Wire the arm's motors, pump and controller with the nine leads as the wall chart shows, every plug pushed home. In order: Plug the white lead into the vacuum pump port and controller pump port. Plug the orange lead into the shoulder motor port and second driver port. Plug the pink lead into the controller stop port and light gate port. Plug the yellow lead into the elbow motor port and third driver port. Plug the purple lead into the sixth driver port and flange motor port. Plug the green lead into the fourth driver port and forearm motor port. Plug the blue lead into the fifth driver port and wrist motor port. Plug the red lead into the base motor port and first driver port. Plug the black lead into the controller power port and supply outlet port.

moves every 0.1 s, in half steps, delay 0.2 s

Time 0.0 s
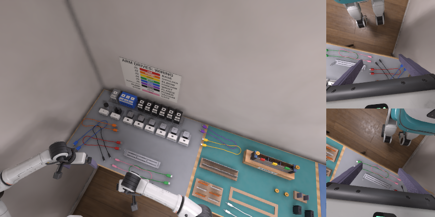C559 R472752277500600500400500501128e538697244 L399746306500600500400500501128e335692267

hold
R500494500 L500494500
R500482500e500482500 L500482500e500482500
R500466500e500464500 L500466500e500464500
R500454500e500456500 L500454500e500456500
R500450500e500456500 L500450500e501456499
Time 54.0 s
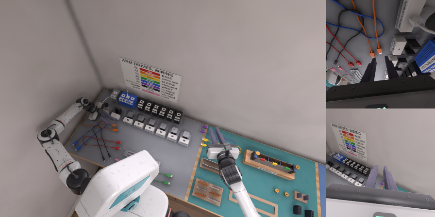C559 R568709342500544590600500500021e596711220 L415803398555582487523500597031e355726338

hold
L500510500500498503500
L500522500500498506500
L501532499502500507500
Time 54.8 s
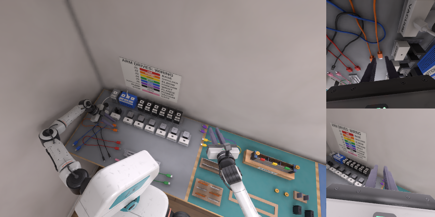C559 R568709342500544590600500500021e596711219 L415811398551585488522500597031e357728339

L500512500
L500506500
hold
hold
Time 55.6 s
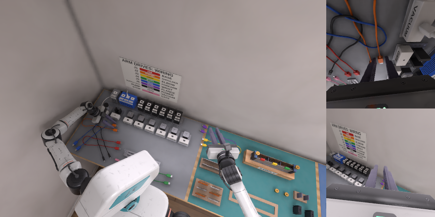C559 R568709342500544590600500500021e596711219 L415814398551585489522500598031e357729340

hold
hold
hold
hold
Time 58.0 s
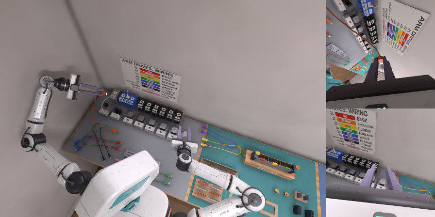C559 R534740358515552584598501482038e590698266 L421703399586549515524435572017e347712329

R462534517497506500500e464498565 L540380499532502481500
R464534515499506501500e461498559 L552388497532500481500
R464534515499506501500 L568398493531498482500
R462534517497506500500 L583410491529498484500e513484510
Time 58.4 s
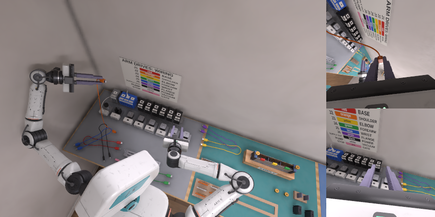C559 R526748362519553583597501477038e582698280 L429676399592532523514418555017e350707332

R462534517497508500500 L597426488529498484500
R464534515497506500500 L604442486529496484500
R464534515497506500500 L610456486529494484500
R462534517497506500500 L613466486529494484500
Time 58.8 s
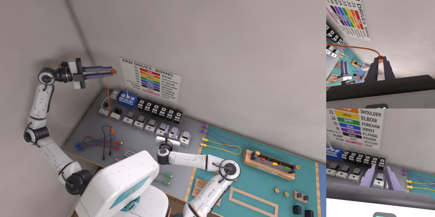C559 R517755365523555580596501472038e573701293 L450660396594515531503407536017e354704335

R462534517499506501500 L616472486528494485500
R462534517499504501500 L616474486525494488500
R464534515497504500500e453516532 L616476486524492489500e542468526
R461534515497504500500e451516531 L613476486524492489500e546458521
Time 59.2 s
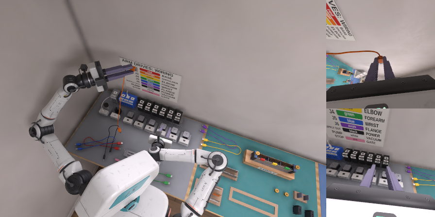C559 R509763369527556578595500467038e562706302 L475653393593498536492402516017e361701341

R461534515500504500500e454522528 L604476483521494490500
R464534515500504500500e451524525 L596480486517494491500
R466530515 L589482488514494494500
R468526514 L576482489514494494500
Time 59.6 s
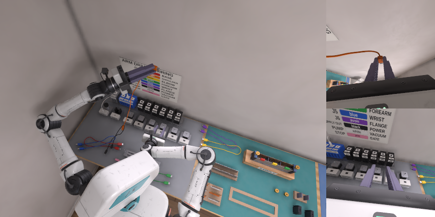C559 R500771373530557576593500464038e552710308 L501648389591485539484401498017e373692346

R476520511500500500500 L556486493510496495500
R486512506 L535492498506496497500
L514496500
L503498500
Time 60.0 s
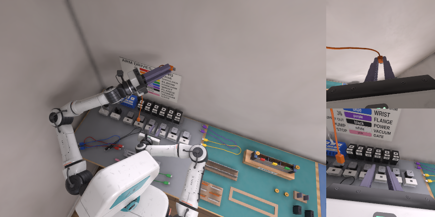C559 R496775375530557576593499463038e546714311 L512645387589480541482402492017e385692351

hold
hold
hold
hold
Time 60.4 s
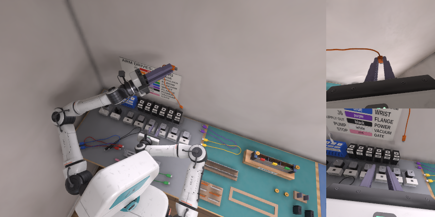C559 R496775375530557576593500464038e546714311 L512645387589480541481402492017e385692352

hold
hold
hold
hold
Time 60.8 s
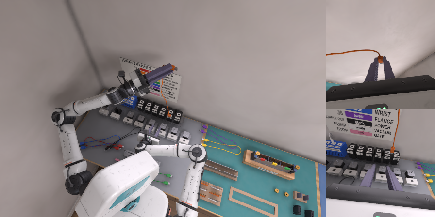C559 R496775375530557576593500464038e546714311 L512645387589480541482402492017e385692352

hold
hold
hold
hold
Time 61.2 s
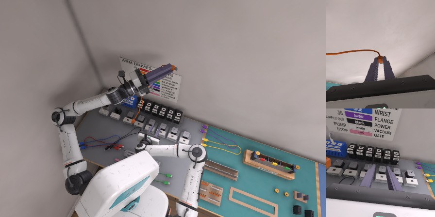C559 R496775375530557576593500464038e546714311 L512645387589480541482402492017e385692352

hold
hold
hold
hold
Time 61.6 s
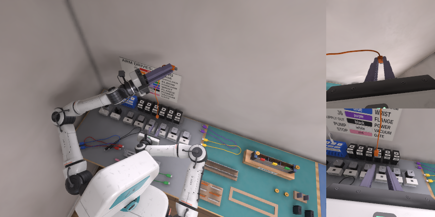C559 R496775375530557576593500464038e546714311 L512645387589480541482402492017e385692351

hold
hold
hold
hold
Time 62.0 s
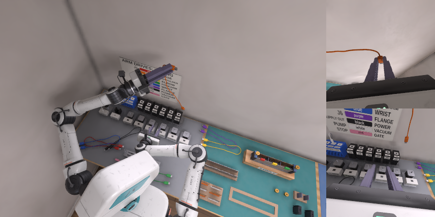C559 R496775375530557576593500464038e546714311 L512645387589480541482402492017e385692352

hold
hold
hold
hold
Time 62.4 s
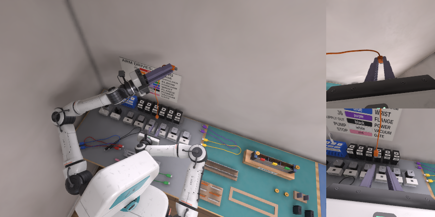C559 R496775375530557576593500464038e546714311 L512645387589480541482402492017e385692352

hold
hold
hold
hold
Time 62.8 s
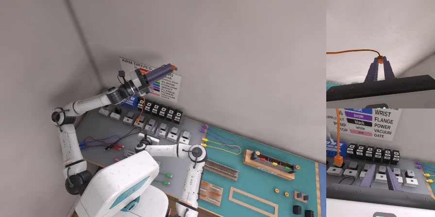C559 R496775375530557576593500464038e546714311 L512645387589480541482402492017e385692352

hold
hold
hold
hold
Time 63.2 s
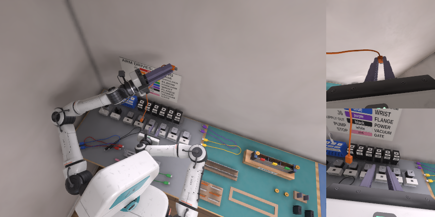C559 R496775375530557576593500464038e546714311 L512645387589480541482402492017e385692352

hold
hold
hold
hold
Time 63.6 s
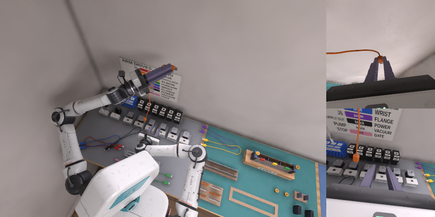C559 R496775375530557576593500464038e546714311 L512645387589480541482402492017e385692352

hold
hold
hold
hold
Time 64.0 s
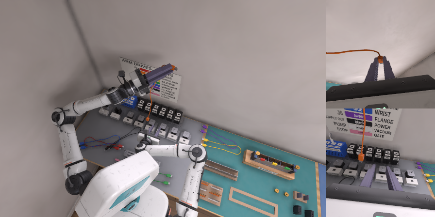C559 R496775375530557576593500464038e546714311 L512645387589480541482402492017e385692352

hold
hold
hold
hold
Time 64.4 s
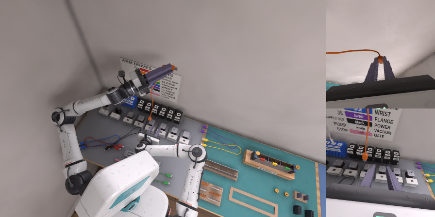C559 R496775375530557576593500464038e546714311 L512645387589480541482402492017e385692352

hold
hold
hold
hold
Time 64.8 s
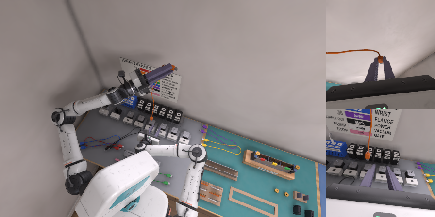C559 R496775375530557576593500464038e546714311 L512645387589480541482402492017e385692352

hold
hold
hold
hold
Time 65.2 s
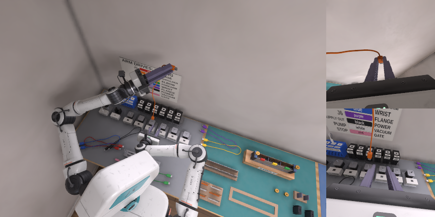C559 R496775375530557576593500464038e546714311 L512645387589480541482402492017e385692352

hold
hold
hold
hold
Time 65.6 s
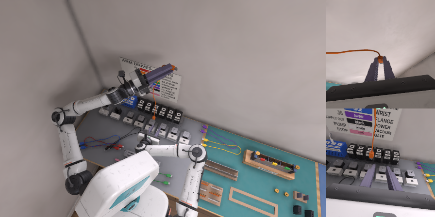C559 R496775375530557576593500464038e546714311 L512645387589480541482402492017e385692352

hold
hold
hold
hold
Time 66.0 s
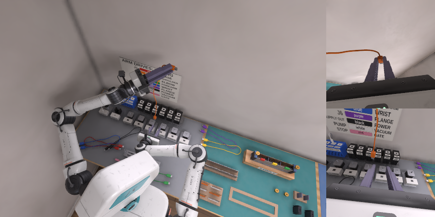C559 R496775375530557576593500464038e546714311 L512645387589480541482402492017e385692352

hold
hold
hold
hold
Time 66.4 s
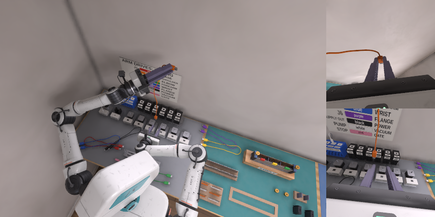C559 R496775375530557576593500464038e546714311 L512645387589480541482402492017e385692352

hold
hold
hold
hold
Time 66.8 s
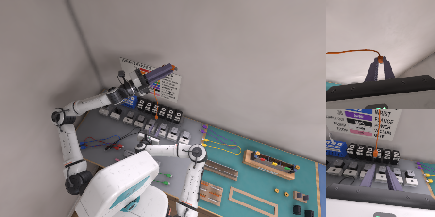C559 R496775375530557576593500464038e546714311 L512645387589480541482402492017e385692352

hold
hold
hold
hold
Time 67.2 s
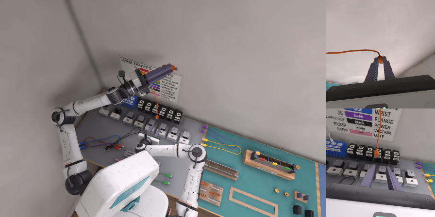C559 R496775375530557576593500464038e546714311 L512645387589480541482402492017e385692352

hold
hold
hold
hold
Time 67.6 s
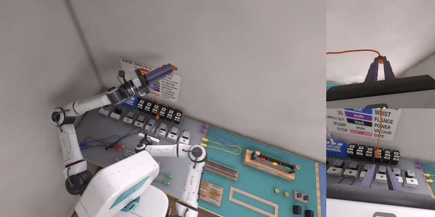C559 R496775375530557576593500464038e546714311 L512645387589480541482402492017e385692352

hold
hold
hold
hold
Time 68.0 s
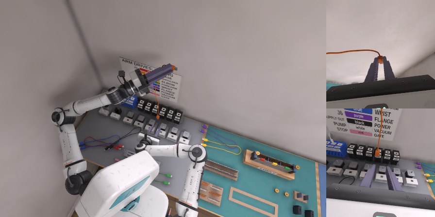C559 R496775375530557576593500464038e546714311 L512645387589480541482402492017e385692352

hold
hold
hold
hold
hold
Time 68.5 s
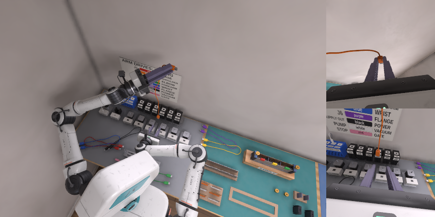C559 R496775375530557576593500464038e546714311 L512645387589480541482402492017e385692352

hold
R501500528
R502502557
R502502568499500501500
R502500565
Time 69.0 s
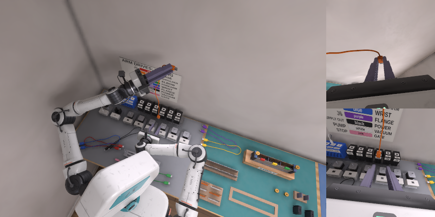C559 R496775381530557576593500463038e545714311 L512645387589480541482402492017e385692352

R509500555501500501500
R512500542
R511500529
R508500518
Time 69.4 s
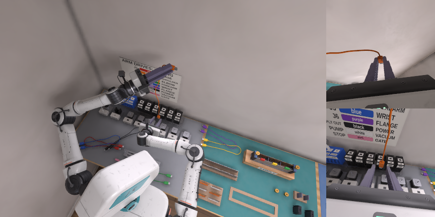C559 R498775393530558576593500463038e543716312 L512645387589480541482402492017e385692352

R503498508
hold
hold
R500500500500500500462
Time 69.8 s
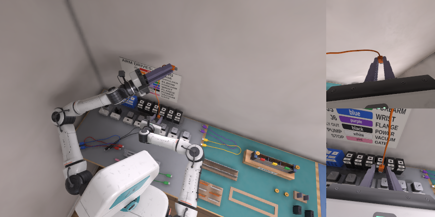C559 R499775396530557576593500463038e543716312 L512645387589480541482402492017e385692352

hold
hold
hold
hold
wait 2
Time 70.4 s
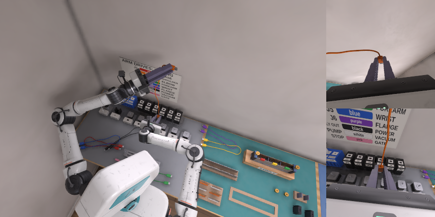C559 R499775396530557576593500463017e543716312 L512645387589480541482402492017e385692352

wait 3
R501502499 L493508507494498506500
R503504494 L485518519489494514500e483468481
R504508490 L471530533482488527500e481452471
R505510486 L460544545476484537500e488450469
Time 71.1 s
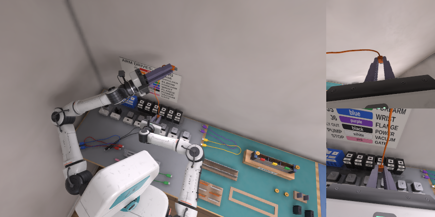C559 R499775395530557576593500463017e544716312 L511646388589484543485401494017e384689350

R507512481 L452558551469480545500
R508512480497500500500 L448566552466478548500
R507512481e508496497 L445566552467478549500e518480492
R505514480 L443564551467476549500e546462492
